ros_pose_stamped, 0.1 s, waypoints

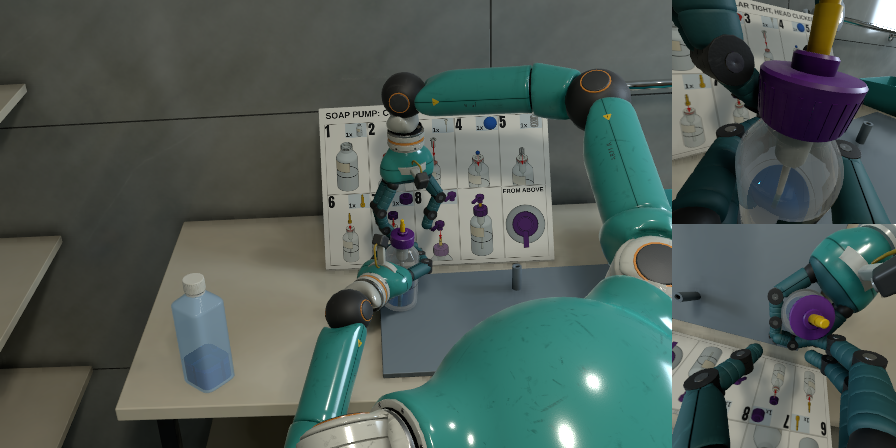R 589 -244 950, 1 0 -100, 29 96 1, 48, tips 0 -33 145, 12 34 146, -12 31 147. L 591 -250 893, 44 -90 -9, -90 -44 -1, 0, tips 0 8 142, 12 2 140, -12 -3 141. Base. Camera -578 674 1768, 73 -48 -48, -58 -81 -7
right_pose: {position: {x: 0.5893, y: -0.2436, z: 0.9499}, orientation: {x: 0.148, y: 0.989, z: 0.003, w: 0.004}}
right_gripper: {position: 0.0482}
right_thumb: {thumb_x: 0.0000, thumb_y: -0.0325, thumb_z: 0.1454}
right_index: {index_x: 0.0115, index_y: 0.0344, index_z: 0.1464}
right_middle: {middle_x: -0.0115, middle_y: 0.0311, middle_z: 0.1469}
left_pose: {position: {x: 0.5912, y: -0.2503, z: 0.8931}, orientation: {x: 0.624, y: -0.394, z: 0.573, w: 0.356}}
left_gripper: {position: 0.0000}
left_thumb: {thumb_x: 0.0000, thumb_y: 0.0079, thumb_z: 0.1421}
left_index: {index_x: 0.0115, index_y: 0.0016, index_z: 0.1396}
left_middle: {middle_x: -0.0115, middle_y: -0.0032, middle_z: 0.1412}
base: {forward: 0.0000, left: 0.0000, turn_left: 0.000}

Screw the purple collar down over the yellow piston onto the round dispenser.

right_pose: {position: {x: 0.5882, y: -0.2433, z: 0.9493}, orientation: {x: -0.179, y: 0.984, z: 0.000, w: 0.002}}
right_gripper: {position: 0.0473}
right_thumb: {thumb_x: 0.0000, thumb_y: -0.0328, thumb_z: 0.1454}
right_index: {index_x: 0.0115, index_y: 0.0299, index_z: 0.1465}
right_middle: {middle_x: -0.0115, middle_y: 0.0312, middle_z: 0.1469}
left_pose: {position: {x: 0.5925, y: -0.2494, z: 0.8932}, orientation: {x: 0.629, y: -0.390, z: 0.571, w: 0.355}}
left_thumb: {thumb_x: 0.0000, thumb_y: -0.0041, thumb_z: 0.1362}
left_index: {index_x: 0.0115, index_y: 0.0094, index_z: 0.1359}
left_middle: {middle_x: -0.0115, middle_y: 0.0019, middle_z: 0.1394}
base: {forward: 0.0000, left: 0.0002, turn_left: 0.000}
